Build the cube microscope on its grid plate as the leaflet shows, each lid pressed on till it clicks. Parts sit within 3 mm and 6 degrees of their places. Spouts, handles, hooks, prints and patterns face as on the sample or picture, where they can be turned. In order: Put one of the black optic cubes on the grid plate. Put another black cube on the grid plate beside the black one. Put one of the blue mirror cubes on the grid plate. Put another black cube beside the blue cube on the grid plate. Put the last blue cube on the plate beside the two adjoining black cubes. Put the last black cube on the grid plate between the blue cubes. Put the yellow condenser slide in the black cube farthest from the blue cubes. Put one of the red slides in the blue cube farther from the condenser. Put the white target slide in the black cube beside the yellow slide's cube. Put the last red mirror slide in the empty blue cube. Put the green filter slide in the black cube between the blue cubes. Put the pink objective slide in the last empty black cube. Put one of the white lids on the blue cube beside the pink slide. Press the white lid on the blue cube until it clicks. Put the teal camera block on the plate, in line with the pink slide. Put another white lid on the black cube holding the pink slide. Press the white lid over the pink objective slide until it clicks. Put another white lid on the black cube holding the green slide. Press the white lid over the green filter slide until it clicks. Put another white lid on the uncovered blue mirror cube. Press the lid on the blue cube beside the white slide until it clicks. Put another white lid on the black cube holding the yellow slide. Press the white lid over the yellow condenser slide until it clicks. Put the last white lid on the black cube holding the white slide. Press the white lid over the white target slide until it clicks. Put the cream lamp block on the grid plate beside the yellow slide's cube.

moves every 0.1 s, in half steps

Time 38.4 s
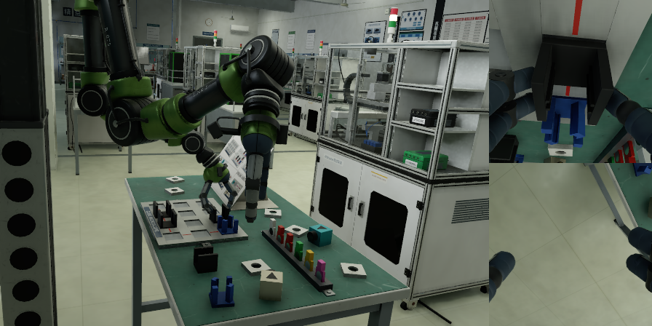C514 R507557417500600500509500600090t500446646i512553647m488553647e442536477 L487621576515591461593500537047t500532645i512468646m488468647e381540593

L497510501
L497506501
hold
hold
hold
R491500522500496500500t500505500i500495500m500495500 Lt500494499i500505499m500506499
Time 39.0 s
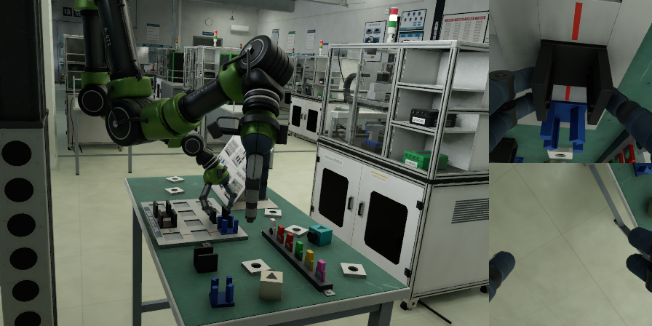C514 R507557417500600500509500600090t500446646i512553647m488553647e442536477 L487622576515591461593500537047t500532645i512468646m488468647e382540593

R486502546500490500500 L497498501t500499500i500500501m500500501
R477508579500480500500t500501500i500499500m500499500 Lt500502500i500498500m500498500
R472516603500468500500t500507500i500495500m500495500 Lt500503500i500497500m500497500
R465534626500454500500t500501500i500499500m500499500 Lt500504500i500497500m500496500
R462554638500442500500t500508500i500494500m500494500 L497494501t500508500i500493500m500493500
